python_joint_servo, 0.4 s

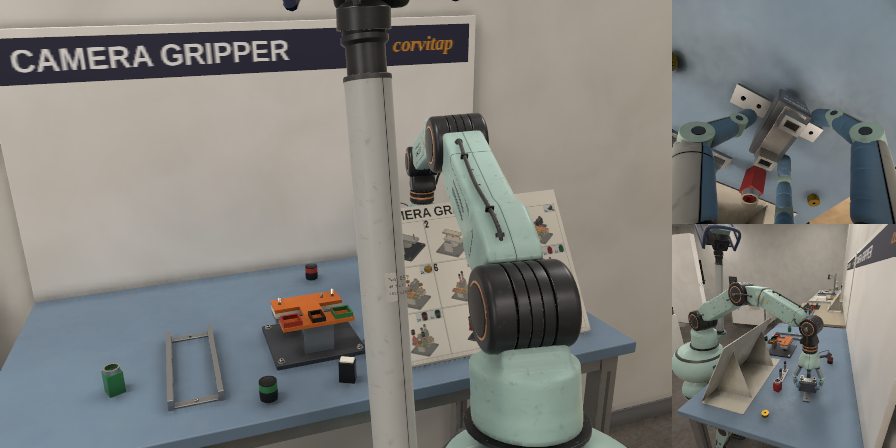R joints 14 49 54 2 67 69, 620 -159 50, 0 0 -100, 10 -99 0, 70, tips 0 -43 146, 37 21 146, -37 22 146. Torso joints 242. Base. Camera -625 420 574, 92 -26 -30, -29 -96 -4
arm.servo_j([0.245, 0.857, 0.951, 0.040, 1.174, 1.210])
arm.gripper.move(0.070)
arm.move_thumb(0.000, -0.043, 0.146)
arm.move_index(0.037, 0.021, 0.146)
arm.move_middle(-0.037, 0.022, 0.146)
torso.move(0.242)
base.move(0.000, 0.000, 0.000)

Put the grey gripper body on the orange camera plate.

arm.servo_j([0.244, 0.858, 0.954, 0.040, 1.168, 1.210])
arm.gripper.move(0.067)
arm.move_thumb(0.000, -0.037, 0.147)
arm.move_index(0.032, 0.018, 0.147)
arm.move_middle(-0.032, 0.019, 0.146)
